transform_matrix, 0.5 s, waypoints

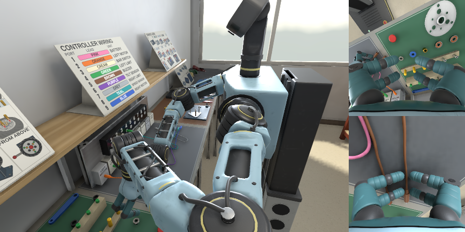R 341 129 -5, -3 5 -100, -90 -44 0, 8, tips 19 -12 109, 19 12 109, -19 13 109, -19 -13 109. L 329 330 171, 0 0 -100, 39 92 0, 26, tips 19 21 109, 19 -21 109, -19 -21 109, -19 21 109. Base. Camera 99 666 660, 28 -85 -44, -96 -29 -4
right matrix: 0.442 -0.897 -0.028 0.341 -0.895 -0.442 0.052 0.129 -0.059 0.002 -0.998 -0.005; gripper: 0.008; thumb: 0.019 -0.012 0.109; index: 0.019 0.012 0.109; middle: -0.019 0.013 0.109; ring: -0.019 -0.013 0.109
left matrix: -0.923 0.385 0.003 0.329 0.385 0.923 -0.004 0.330 -0.004 -0.003 -1.000 0.171; gripper: 0.026; thumb: 0.019 0.021 0.109; index: 0.019 -0.021 0.109; middle: -0.019 -0.021 0.109; ring: -0.019 0.021 0.109
base: 0.000 0.000 0.000

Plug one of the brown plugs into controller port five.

right gripper: 0.000; thumb: 0.019 -0.005 0.108; index: 0.019 0.005 0.108; middle: -0.019 0.006 0.108; ring: -0.019 -0.006 0.108
left matrix: -0.923 0.385 0.002 0.329 0.385 0.923 -0.003 0.330 -0.003 -0.002 -1.000 0.171; gripper: 0.027; middle: -0.019 -0.020 0.109
